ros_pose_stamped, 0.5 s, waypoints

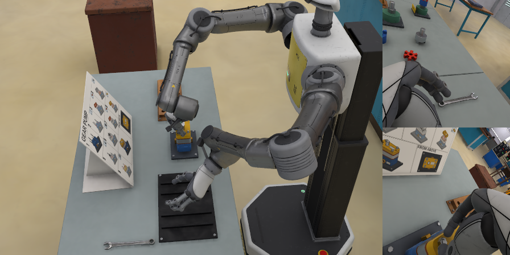R 568 40 116, -17 -12 -98, 52 -85 1, 4, tips 17 37 122, 19 66 124, 7 48 71, -11 46 63. L 596 383 157, 76 -27 -59, -18 -96 21, 68, tips 12 -9 134, 26 -93 135, 7 -93 135, -11 -44 71. Base. Camera 554 1336 1279, -2 -75 -66, -100 6 -3
right_pose: {position: {x: 0.5678, y: 0.0402, z: 0.1157}, orientation: {x: 0.958, y: 0.268, z: -0.100, w: 0.035}}
right_gripper: {position: 0.0040}
right_thumb: {thumb_x: 0.0174, thumb_y: 0.0367, thumb_z: 0.1222}
right_index: {index_x: 0.0187, index_y: 0.0660, index_z: 0.1237}
right_middle: {middle_x: 0.0070, middle_y: 0.0478, middle_z: 0.0710}
right_ring: {ring_x: -0.0106, ring_y: 0.0457, ring_z: 0.0630}
left_pose: {position: {x: 0.5961, y: 0.3834, z: 0.1571}, orientation: {x: 0.890, y: -0.037, z: 0.435, w: 0.135}}
left_gripper: {position: 0.0677}
left_thumb: {thumb_x: 0.0117, thumb_y: -0.0087, thumb_z: 0.1339}
left_index: {index_x: 0.0257, index_y: -0.0925, index_z: 0.1355}
left_middle: {middle_x: 0.0073, middle_y: -0.0926, middle_z: 0.1351}
left_ring: {ring_x: -0.0107, ring_y: -0.0436, ring_z: 0.0712}
base: {forward: 0.0000, left: 0.0000, turn_left: 0.000}

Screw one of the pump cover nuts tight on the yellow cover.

right_pose: {position: {x: 0.5678, y: 0.0397, z: 0.1130}, orientation: {x: 0.649, y: 0.754, z: -0.063, w: 0.084}}
right_gripper: {position: 0.0000}
right_thumb: {thumb_x: 0.0181, thumb_y: 0.0399, thumb_z: 0.1222}
right_index: {index_x: 0.0187, index_y: 0.0618, index_z: 0.1238}
right_middle: {middle_x: 0.0070, middle_y: 0.0468, middle_z: 0.0799}
right_ring: {ring_x: -0.0105, ring_y: 0.0438, ring_z: 0.0717}
left_pose: {position: {x: 0.5960, y: 0.3823, z: 0.1576}, orientation: {x: 0.890, y: -0.038, z: 0.435, w: 0.134}}
left_gripper: {position: 0.0671}
left_thumb: {thumb_x: 0.0115, thumb_y: -0.0082, thumb_z: 0.1338}
left_index: {index_x: 0.0257, index_y: -0.0926, index_z: 0.1355}
left_middle: {middle_x: 0.0072, middle_y: -0.0934, middle_z: 0.1351}
left_ring: {ring_x: -0.0108, ring_y: -0.0432, ring_z: 0.0706}
